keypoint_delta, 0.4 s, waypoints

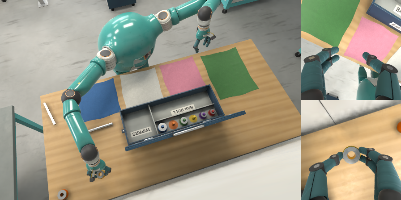R -282 1071 32, 0 94 -34, -100 -1 -4, 35, tips 0 -26 145, 12 26 146, -12 26 146. L 298 966 760, 13 98 -13, -76 1 -65, 58, tips 0 38 145, 12 -37 147, -12 -37 147. Base. Camera 1180, -2 92 39, 100 2 0

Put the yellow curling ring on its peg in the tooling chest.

R471456651492499503522500499t500514495i500488497m500489497 L500500501503500502496500496t500500500i500500500m500500500 B500500500
